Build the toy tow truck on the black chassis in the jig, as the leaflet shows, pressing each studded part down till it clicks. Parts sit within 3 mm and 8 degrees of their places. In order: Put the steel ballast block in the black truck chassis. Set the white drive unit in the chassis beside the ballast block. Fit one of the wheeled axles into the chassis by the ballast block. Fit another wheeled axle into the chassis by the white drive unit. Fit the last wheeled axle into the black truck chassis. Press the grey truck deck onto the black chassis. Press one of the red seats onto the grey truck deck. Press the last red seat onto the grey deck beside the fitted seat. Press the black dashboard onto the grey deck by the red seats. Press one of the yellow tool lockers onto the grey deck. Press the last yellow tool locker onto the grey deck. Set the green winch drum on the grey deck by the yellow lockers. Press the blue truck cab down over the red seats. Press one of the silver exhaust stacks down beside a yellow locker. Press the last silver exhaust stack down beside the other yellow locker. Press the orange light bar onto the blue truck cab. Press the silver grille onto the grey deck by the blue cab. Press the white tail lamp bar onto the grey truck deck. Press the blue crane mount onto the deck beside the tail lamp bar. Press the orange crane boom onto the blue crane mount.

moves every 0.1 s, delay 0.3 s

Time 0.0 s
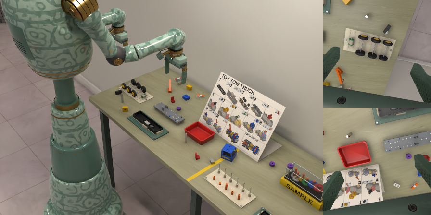C535 R513766690499600501436499577110e445723669 L440773769501600499436501577110e370725748

hold
R501499499
R504498497499498498500
R510497494497494496500
R517495491495490493500
R524491488493487490500e510500489
R531488485491483488500e513499485
R538484481488479486500e515498483
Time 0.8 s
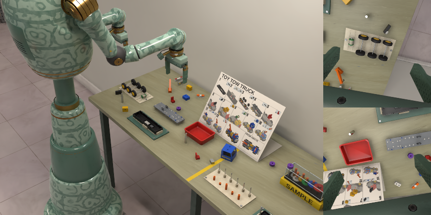C535 R515765689502600499434502575110e446723669 L440773769501600499436501577110e370725748

R544479480485475484500e517497482
R548474480481472483500e518496479
R552468481478469482500e520494476
R555463483474466481500e521493473
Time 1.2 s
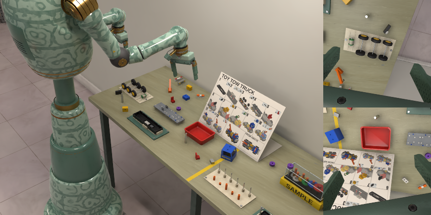C535 R527761683520597488420523555110e451722663 L440773769501600499436501577110e370725748

R556458486470463480500e521491470
R554454490466461480500e522488467
R552450495462460481500e522485465
R547451501458460481500e522482463
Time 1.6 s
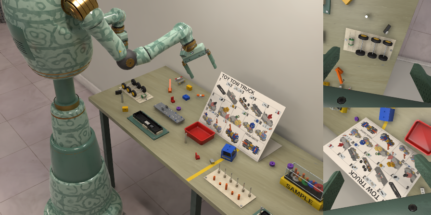C535 R549748675551582475416554504110e460719654 L440773769501600499436501577110e370725748

R541453506454460481500e521478461
R533459510451459482500e520474458
R525467512448460483500e518471458
R517476513448460484500e515468458
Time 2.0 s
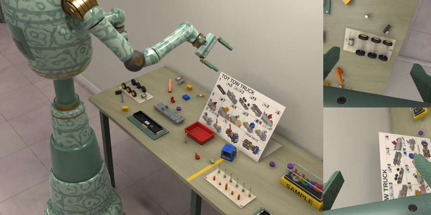C535 R571729672584550478450554432110e469713640 L440773769501600499436501577110e370725748

R507484515451461485500e513465459
R495490520459461486500
R483496528469460489500
R473506538480461494500 L499499500
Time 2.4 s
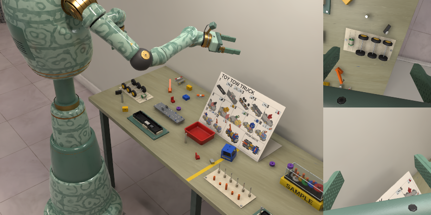C535 R583715677597521507509492401110e477701623 L440773769501600499436501577110e370725748

R466525549488463500500
R462547560492465505500
R460559565491467508500
R461555559485467505500e516498541
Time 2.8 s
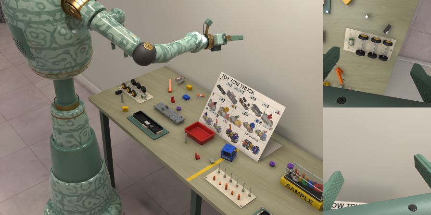C535 R578713688584519550552446434110e480689611 L440773769501600499436501577110e370726748

R472532533473464491500e517485531
R491504492460459471500e518467510
R513481448453455455500e514453487
R525472415449454451500e508451474
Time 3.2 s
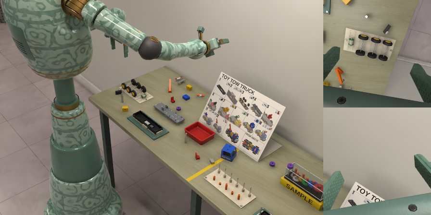C535 R562734713550534580578443475110e486688623 L440773769501600499436501577110e370726748

R528472395447456455500e501454468
R523475388448460465500e495461468
R513479393453464477500e493469473
R500483410461469490500e494478481
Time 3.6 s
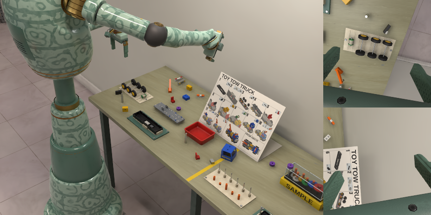C535 R565731697529565570527424559110e491672620 L440773769501600499436501577110e370725748

R491487431469474499500e495484488
R486490449477478504500e497489493
R484490462483481507500e499491497
R483490470486483508500e501492499
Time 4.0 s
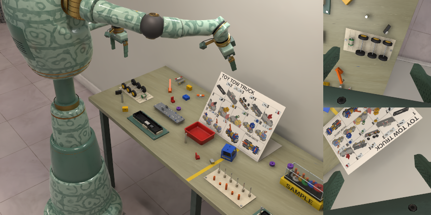C535 R570722654529590534464478591110e488658609 L439773769501600499436501577110e370725748

R484490474488484508500e501493500
R486490478490486508500e501495501
R488491481492488507500e501496500
R490492484494490506500e500497500
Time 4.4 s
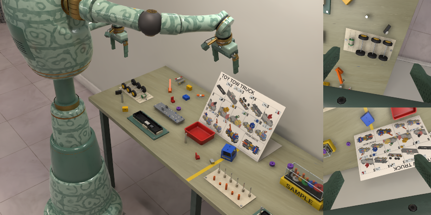C535 R564718636515598514440498580110e487654606 L440773769501600499436501577110e370725748

R491494487496492505500e500497500
R493495491497494503500e500498501
R496497495498496502500e499498501
R498498498
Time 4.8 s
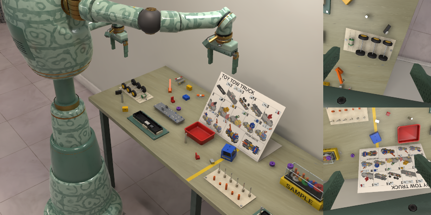C535 R559714627504600503426501568110e487653606 L440773769501600499436501577110e370725748

hold
hold
hold
hold
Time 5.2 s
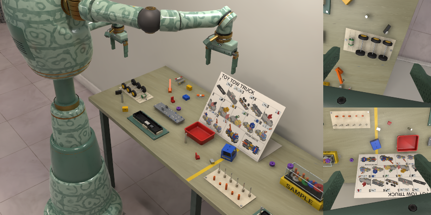C535 R557713624500600500422500563110e487652606 L439773769501600499436501577110e370725748

hold
hold
R499499501
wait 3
R500501500 L500499500
R500505500e500505501 Le501505498
R500509500e500510500 Le502510496
R499509499e500511500 L499501500e503511495
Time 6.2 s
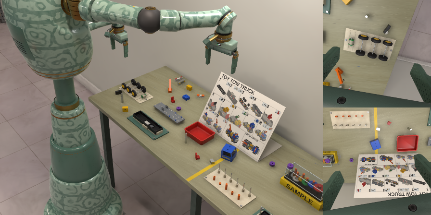C535 R557713624500600500422500563110e487652606 L440773769501600499436501577110e370725748

R499506499e500507500 Le502507497
hold
hold
hold
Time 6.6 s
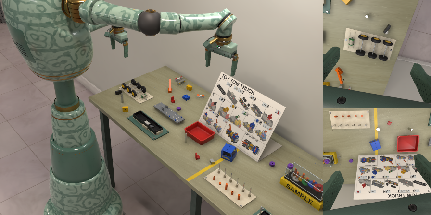C535 R557716624500600500422500563110e487655606 L440773769501600499436501577110e371729747

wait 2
L501499500
L505495502501503498500
L512488504502507496500e503497511
L521480507503513494500e506494521
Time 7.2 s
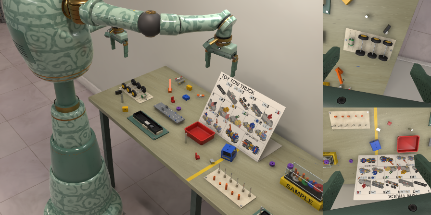C535 R557717624500600500422500563110e487655606 L440773769501600499436501577110e371729747

L529472510504518492500e509490530
L533465511505523491500e511485537
L534460510507528491500e511480544
L531457510508532492500e511473550
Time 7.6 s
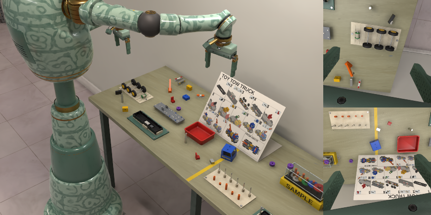C535 R557717624500600500422500563110e487655606 L446767771507600502448502585110e373728751

L524457511509534495500e509466554
L515459513509535498500e507459556
L505464516509534501500e503453555
L494468522508532505500e498447553
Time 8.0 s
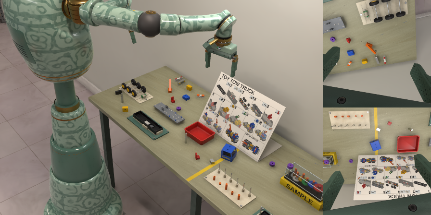C535 R557717624500600500422500563110e487656606 L460751775521597507487496599110e378720769

L484471528507528508500e493442549
L475474533505524510500e487440544
L468476535502519511500e482442537
L464477536500514511500e478444531
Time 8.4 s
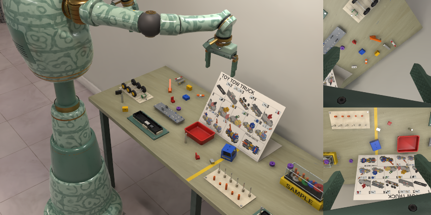C535 R557717624500600500422500563110e487656606 L461736783522597510534483592110e380701791

L462477535498510510500e475446525
L462479532497507509500e475454518
L465480527495504507500e474461513
L469483521495502505500e477468509
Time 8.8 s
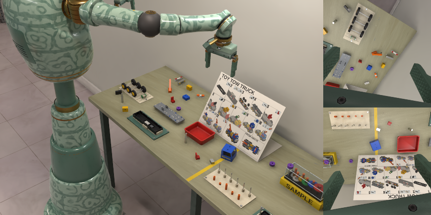C535 R557717624500600500422500563110e487656606 L448727797510599509559487580110e373676807

L475486516495500503500e480475506
Re500498501 L481489511496500502500e485482504
R500500500e500500501 L488493506e491490502
Re500503500 L494497503499500501500e496496501
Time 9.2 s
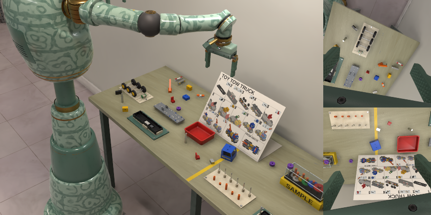C535 R557717624500600500422500563110e487655606 L434719808501600503564497577110e362660814

hold
hold
hold
hold
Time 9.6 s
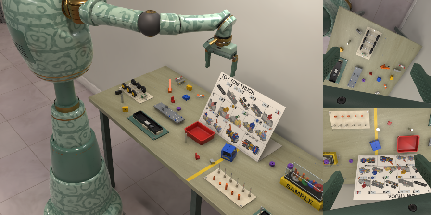C535 R557717624500600500422500563110e487655606 L430717811500600500564500577110e357655815

R499501500 L500501500
R499503500e500505499 L500504500
R500507500e501511500 L500507499
R500510499e501515500 L499510499e500513501
R500513500e501518500 L500513500e500516501
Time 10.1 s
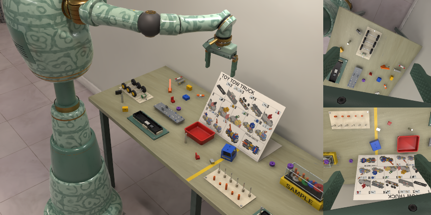C535 R557717624500600500422500563110e487656606 L430717811500600500564500577110e358655815

R500516500e499521500 L500517500e500520501
R500520500e500525500 L499521500e499524501
R499523500e500527500 L499523500e498527500
R499526500e500529500 L500525500e500528501
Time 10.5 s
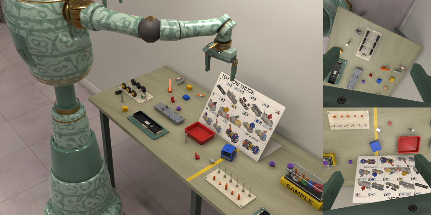C535 R557722624500600500422500563110e487661606 L430722811500600500564500577110e358660815

R500528500e500529500 L500528500e500528501
R500530499499500500500e500529500 L499530500e500529501
R500527500e500527500 L499528500e500527501
R499523500e500525499 L500523500e500525501
